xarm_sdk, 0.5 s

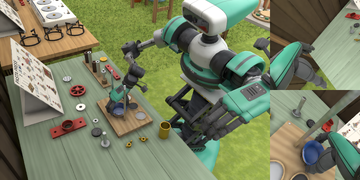R 511 -90 808, -1 -1 -100, 100 -1 -1, 73, tips 15 2 125, 24 90 125, 7 90 125, -10 43 56, -22 41 51. L 459 398 1185, 0 0 -100, -95 30 0, 96, tips 15 12 123, 21 -106 124, 4 -106 125, -13 -107 122, -28 -104 102. Base. Camera 836 561 1592, -40 -63 -67, -86 51 3
right.set_servo_cartesian([510.8, -89.9, 808.1, -179.7, 0.6, 89.5])
right.set_gripper_position(643)
right.move_thumb(15.2, 2.4, 124.7)
right.move_index(23.6, 89.9, 125.2)
right.move_middle(6.5, 90.2, 125.1)
right.move_ring(-10.1, 43.4, 55.5)
right.move_little(-21.9, 41.4, 51.0)
left.set_servo_cartesian([458.9, 397.8, 1185.2, -180.0, -0.1, -107.6])
left.set_gripper_position(850)
left.move_thumb(15.1, 12.0, 123.1)
left.move_index(21.1, -105.7, 124.2)
left.move_middle(4.0, -106.2, 125.3)
left.move_ring(-12.5, -106.9, 121.5)
left.move_little(-28.1, -104.4, 102.2)
base.move(0.0, 0.0, 0.0)

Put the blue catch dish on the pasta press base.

right.set_servo_cartesian([511.1, -89.8, 806.7, -179.7, 0.6, 88.5])
right.set_gripper_position(683)
right.move_thumb(15.0, -0.3, 124.3)
right.move_index(23.8, 92.7, 125.1)
right.move_middle(6.5, 93.0, 125.1)
right.move_ring(-10.3, 43.7, 55.3)
right.move_little(-21.1, 40.6, 51.5)
left.set_servo_cartesian([458.8, 397.8, 1185.2, -180.0, -0.1, -107.6])
base.move(-0.1, -0.1, 0.0)
